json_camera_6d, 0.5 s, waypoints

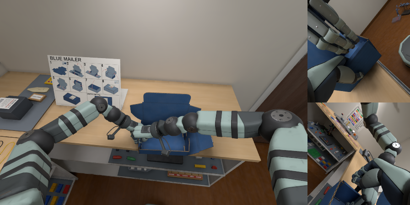R -75 172 625, -31 60 74, -94 -31 -15, 0, tips 12 33 104, 17 40 105, 3 41 105, -11 42 102. L -76 178 723, 4 67 74, -100 -2 7, 4, tips 13 -42 102, 17 -58 105, 4 -59 104, -11 -58 101. Base. Head 6 49. Camera 1510, 0 -66 -75
{"right": {"position": [-0.075, 0.172, 0.625], "rotation": [-0.141, 0.737, -0.661, -0.939, -0.311, -0.147], "gripper": 0.000, "thumb": [0.012, 0.033, 0.104], "index": [0.017, 0.040, 0.105], "middle": [0.003, 0.041, 0.105], "ring": [-0.011, 0.042, 0.102]}, "left": {"position": [-0.076, 0.178, 0.723], "rotation": [-0.064, 0.742, -0.667, -0.997, -0.023, 0.071], "gripper": 0.004, "thumb": [0.013, -0.042, 0.102], "index": [0.017, -0.058, 0.105], "middle": [0.004, -0.059, 0.104], "ring": [-0.011, -0.058, 0.101]}, "base": [0.000, 0.000, 0.000], "head": [0.105, 0.847]}

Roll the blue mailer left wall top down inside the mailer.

{"right": {"position": [-0.061, 0.179, 0.635], "rotation": [-0.104, 0.740, -0.665, -0.944, -0.284, -0.169], "gripper": 0.000, "thumb": [0.013, 0.036, 0.104], "index": [0.018, 0.041, 0.105], "middle": [0.003, 0.041, 0.105], "ring": [-0.011, 0.043, 0.102]}, "left": {"position": [-0.076, 0.178, 0.723], "rotation": [-0.064, 0.743, -0.667, -0.997, -0.021, 0.072], "gripper": 0.000, "thumb": [0.013, -0.048, 0.100], "index": [0.017, -0.051, 0.103], "middle": [0.004, -0.057, 0.104], "ring": [-0.010, -0.057, 0.101]}, "base": [0.000, 0.000, 0.000], "head": [0.105, 0.847]}
